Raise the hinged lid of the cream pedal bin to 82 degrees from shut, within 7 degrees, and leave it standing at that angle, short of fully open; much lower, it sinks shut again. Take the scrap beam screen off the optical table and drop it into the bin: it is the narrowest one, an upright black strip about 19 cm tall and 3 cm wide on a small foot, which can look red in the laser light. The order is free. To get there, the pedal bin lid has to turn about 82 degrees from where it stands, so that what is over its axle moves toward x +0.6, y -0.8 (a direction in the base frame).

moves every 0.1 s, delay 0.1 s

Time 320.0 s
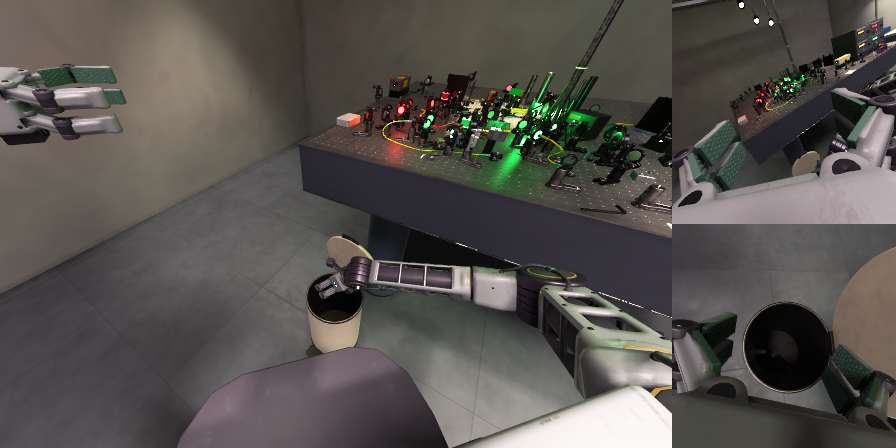C540 R498677380465582546579500562112e605599312 L423523342586508551551507414112e370598253

R501463489
R501474492
R500487496
R500495499
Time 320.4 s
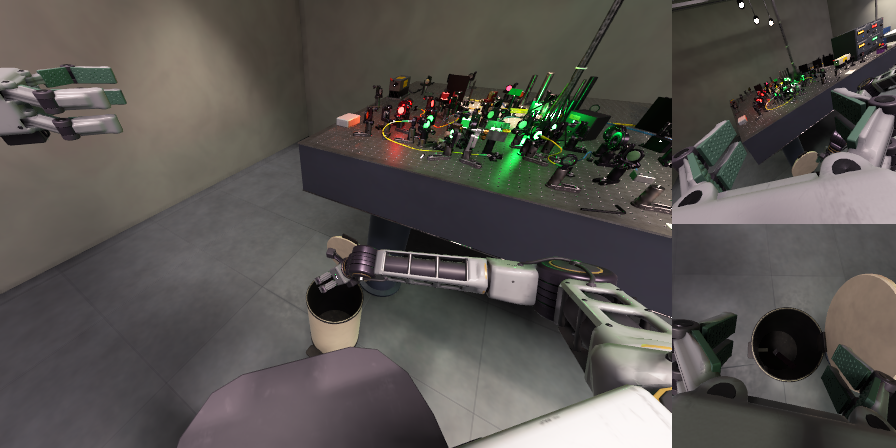C540 R499666377465582545579500562112e609595312 L423523342586508551551507414112e370598253

hold
hold
R500498499
hold
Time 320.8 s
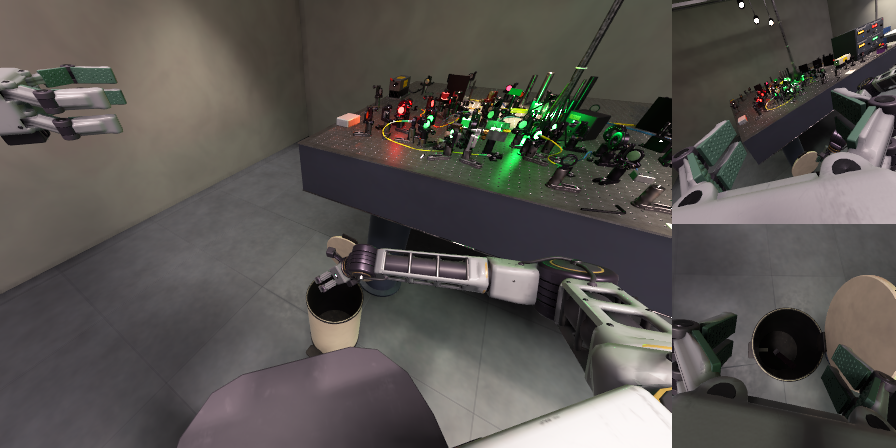C540 R499666377465582545579500562112e609595312 L423523342586508551551507414112e370598253

hold
hold
hold
hold
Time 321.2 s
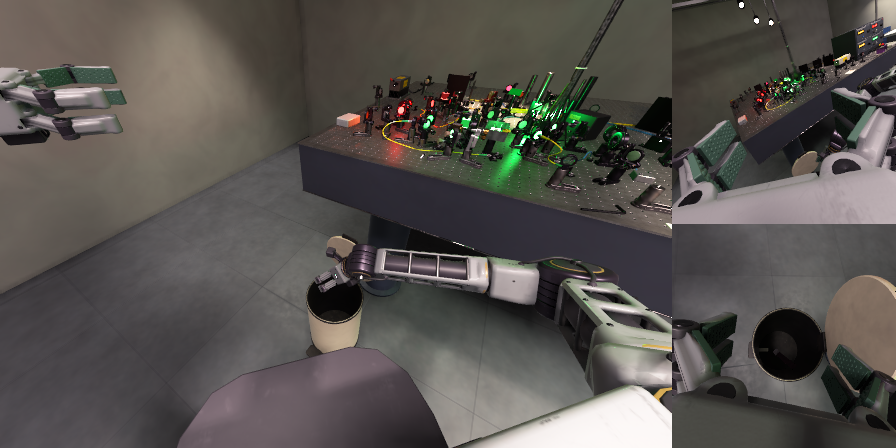C540 R499666377465582545579500562112e609595312 L423523342586508551551507414112e370598253

done
